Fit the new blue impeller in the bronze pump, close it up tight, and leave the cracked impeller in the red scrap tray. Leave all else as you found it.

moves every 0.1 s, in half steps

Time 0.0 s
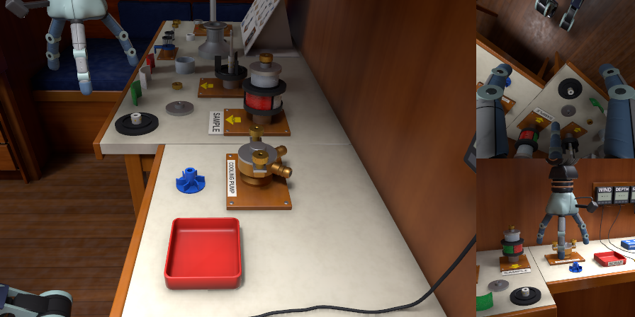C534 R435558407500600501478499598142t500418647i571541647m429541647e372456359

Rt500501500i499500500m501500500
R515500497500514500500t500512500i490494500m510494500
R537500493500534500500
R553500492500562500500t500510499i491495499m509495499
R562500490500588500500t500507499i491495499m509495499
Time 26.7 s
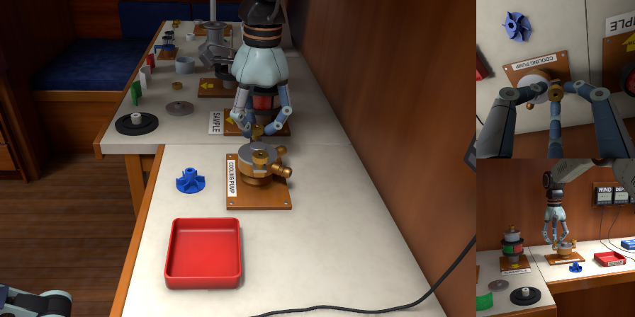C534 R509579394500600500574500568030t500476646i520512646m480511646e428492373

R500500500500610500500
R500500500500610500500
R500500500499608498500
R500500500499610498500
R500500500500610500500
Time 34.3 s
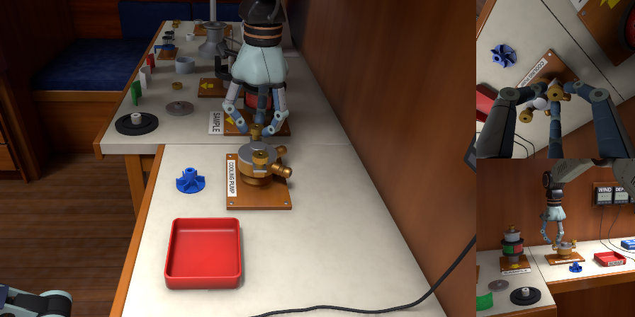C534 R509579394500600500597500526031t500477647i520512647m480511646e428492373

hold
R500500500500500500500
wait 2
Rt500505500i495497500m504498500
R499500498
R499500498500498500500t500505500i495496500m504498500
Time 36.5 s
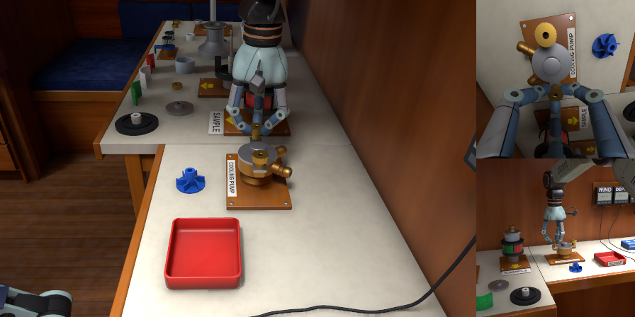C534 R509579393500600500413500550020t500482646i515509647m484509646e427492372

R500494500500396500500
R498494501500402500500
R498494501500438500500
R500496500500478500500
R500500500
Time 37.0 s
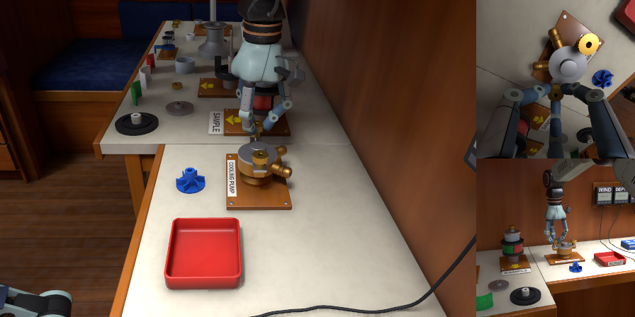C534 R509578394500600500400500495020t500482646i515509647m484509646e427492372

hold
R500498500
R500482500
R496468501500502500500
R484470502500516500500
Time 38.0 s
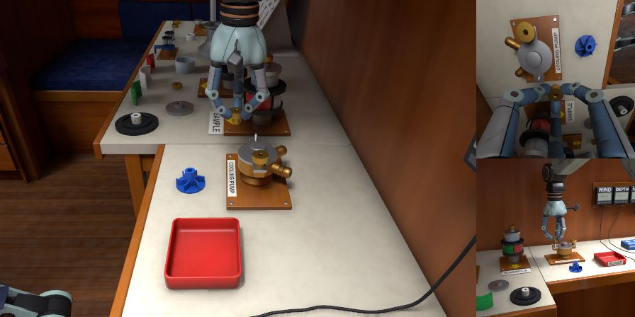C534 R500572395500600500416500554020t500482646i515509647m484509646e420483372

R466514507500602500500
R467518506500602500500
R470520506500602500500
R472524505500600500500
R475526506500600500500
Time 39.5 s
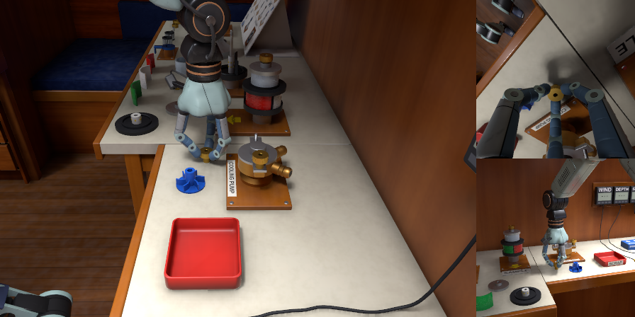C534 R485596398500600500594500533020t500482646i515509647m484509646e418482374

hold
hold
Rt500509496i487493494m512493494
Rt500503499i496498498m504498498
Rt500499500i501500500m499501500
R500496500t500497500i503501500m497502500
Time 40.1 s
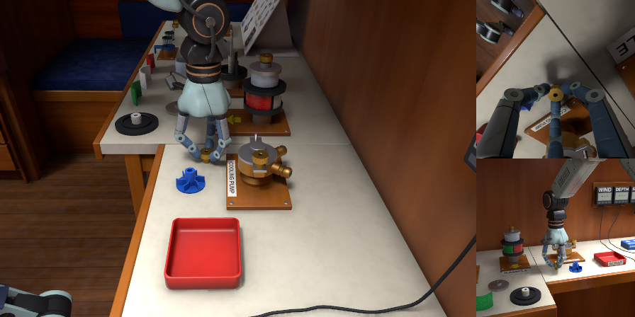C534 R486596398500600500594500534022t500482646i516510647m483510646e418482374

R500478500t500495500i504502500m496502500
R500460500500504500500
R502452496500526500500t500498500i503502500m498501500
R505452494500552500500t500499500
R510454490500576500500t500499500
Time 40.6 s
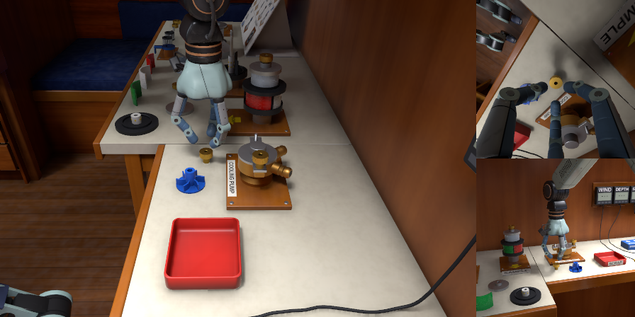C534 R486586397500600500599500514031t500477646i520512647m479512646e414479373

R514458485500594500500
R518462480500602500500
R521464478500602500500
R524468475500602500500
R525474473500604500500
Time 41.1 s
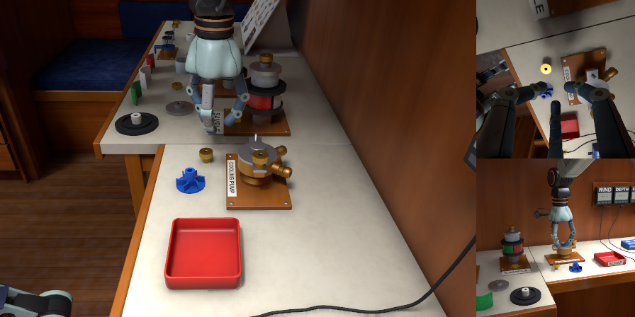C534 R491576393500600500576500435032t500476646i521512647m479512646e414477370

R527480469498604501500
R531486468497602500500
R531492468499602498500
R530496466500602500500
R532498465500602500500
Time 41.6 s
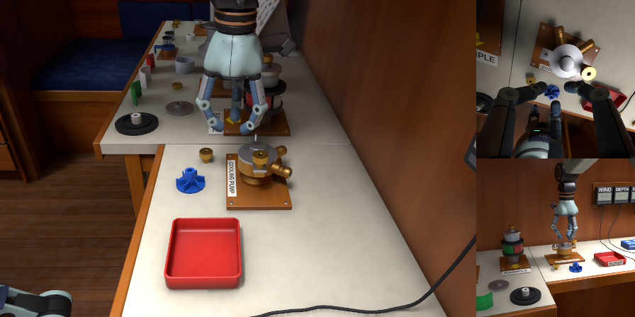C534 R500572383500600500478500402032t500476646i521512647m479512646e418481367

R535502466499604498500
R533500467499602498500
R532502465499598498500
R528514470498580501500
R521526478498556501500
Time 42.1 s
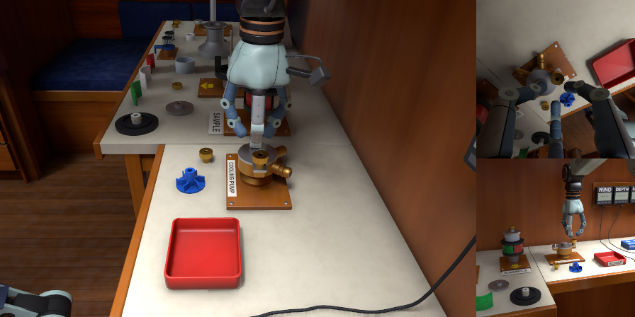C534 R508573374500600500410500457032t500476646i521512647m479512646e425487364

R514536488499528498500
R504536495
R499524498
R500508500500500500500
hold
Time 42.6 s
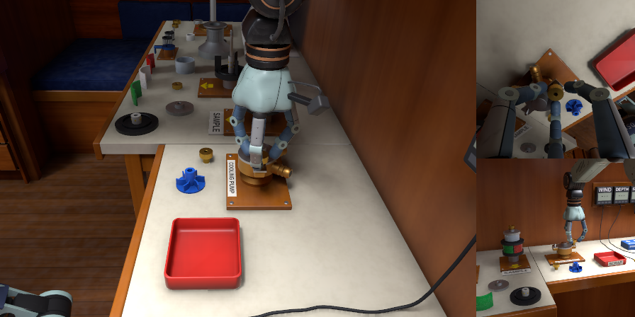C534 R510580372500600500405500469032t500476646i521512647m479512646e427490363

hold
Rt500504500i495497499m504498500
R500498500500498500500
Rt500504500i495497500m504498500
R500500500500496500500t500504500i496498500m504498500
R498500501500488500500t500504500i501500500m504498500
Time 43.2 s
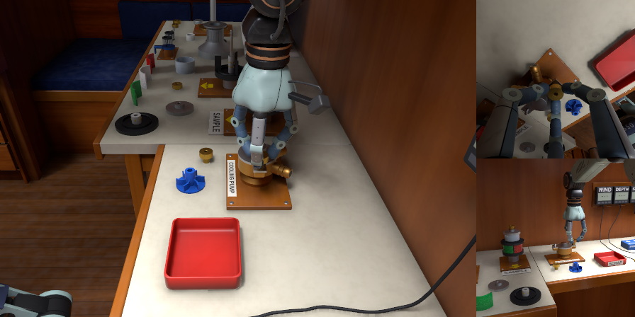C534 R510580372500600500405500468023t500480646i517510647m483510647e427490363

R498500501500474500500t500501500i499499499m501500500
R500502500500442500500t500505498i492495496m506497497
R500502500501410502500t500509496i487492494m510494494
R500500500501396502500t500510495i486491493m512493493
R500500500500394500500t500511495i486491492m513493493
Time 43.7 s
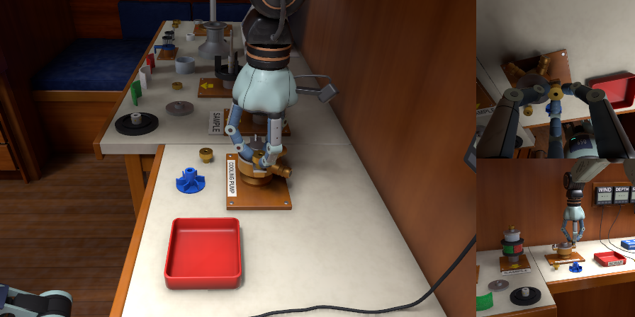C534 R510580372500600500434500424020t500481646i516510646m485509646e427490363

R498500501502390499500t500511494i484490491m514493492
R498498501503392500500t500512494i484489491m515492492
R501498502500394500500
R500500503500392500500
R498498501500392500500
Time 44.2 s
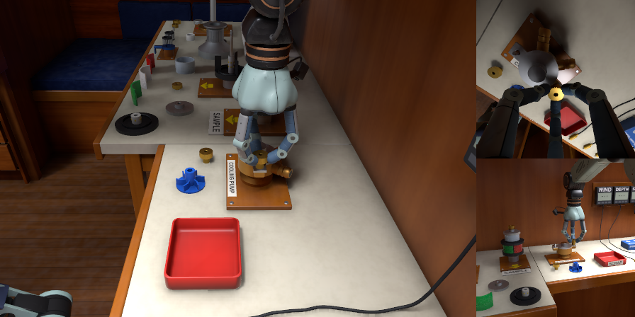C534 R510580372500600500531500405020t500482646i515510646m485509646e427490363

R500498500501394502500
R500500503501392502500
R500498503501390502500
R498498501500392500500t500511495i485488491m516493491
R498500501500394500500
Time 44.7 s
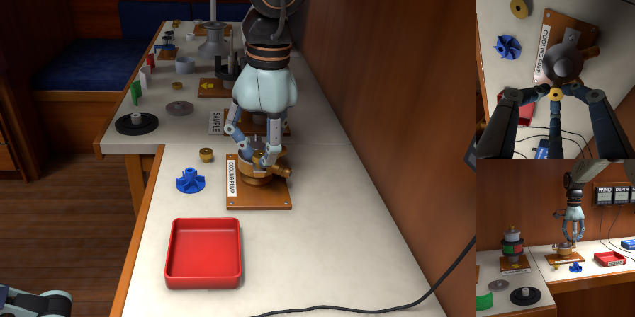C534 R510580372500600500598500478020t500482646i515510646m484509646e427490363

R498498501501394502500
R500498503501390502500
R498498501500392500500
R498498501500392500500
R498498501501394502500
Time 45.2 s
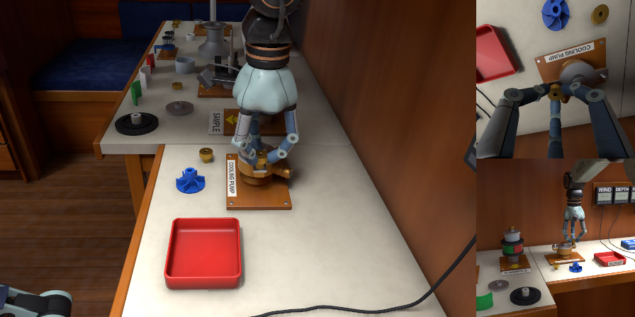C534 R510580372500600500569500572020t500482646i515509646m484509646e427489363

R498498501501392502500
R498498501500392500500
R498498501500392500500
R498498501500392500500
R498498501500392500500
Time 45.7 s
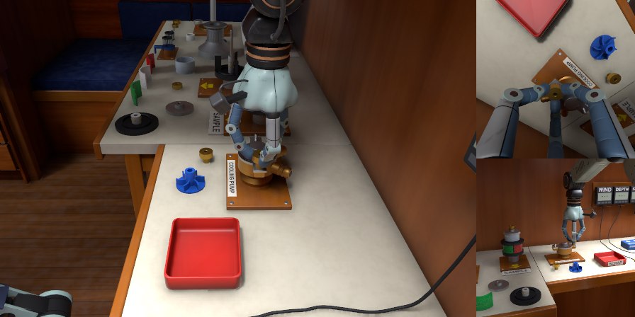C534 R510580372500600500464500593020t500481646i515509646m485508646e427490363

R498498501501392502500
R500498500501392502500
R500498500502392499500
R500498500502398499500
R500498500500438500500
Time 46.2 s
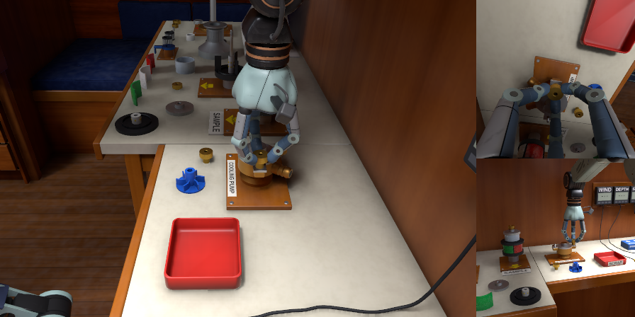C534 R510580372500600500402500520020t500481646i516509646m485508645e427490363

R500498500500478500500
Rt500511495i487491493m513495494
Rt500509496i490493495m510496496
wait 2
Rt500505498i494496497m505498497
R498500501500510500500t500501500i499500500m500500499
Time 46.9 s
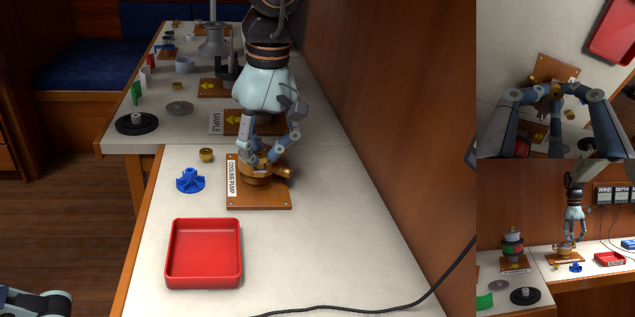C534 R510580372500600500401500511020t500481646i516509647m485509646e427489363

R498500501500548500500t500498500i502501500m498501500
R500500500500588500500t500496500i503502500m497502500
R500500500500608500500
R500500500500608500500
R500500500498608501500i501501500
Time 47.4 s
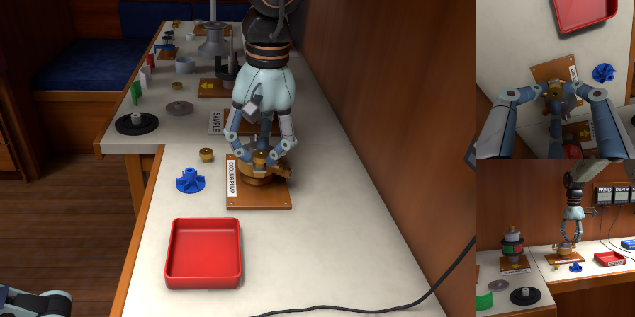C534 R510579372500600500429500570028t500477647i519511647m482511646e427489363

R500500500498608501500m498500501
R500500500500610500500
R500500500500610500500m499501501
R500500500500610500500m499501500
R500500500499610498500
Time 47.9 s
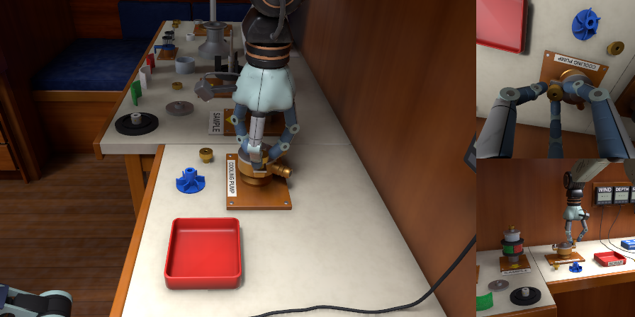C534 R510579372500600500534500594030t500477647i520511647m480512647e427490363

R500500500500610500500
R500500500500610500500
R500500500498610501500
R500500500500610500500
R500500500500610500500
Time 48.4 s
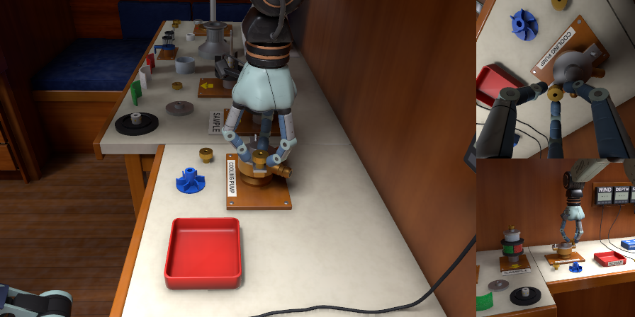C534 R510580372500600500599500517030t500477647i520511647m480512647e427489363

R500500500500610500500
R500500500500610500500
R500500500500610500500
R500500500500610500500
R500500500497610500500
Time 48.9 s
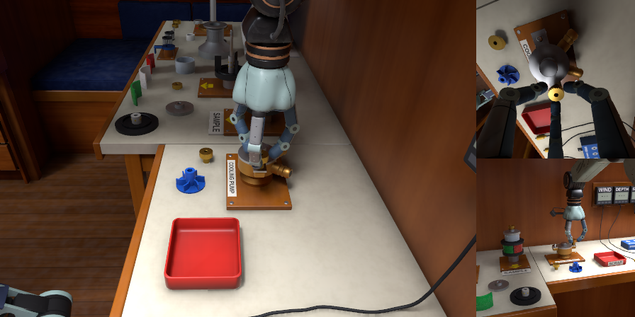C534 R510579372500600501564500423030t500477647i520511647m480512647e427490363

R500500500497610500500
R500500500500610500500
R500500500500608500500
R500500500499608498500
R500500500499610498500
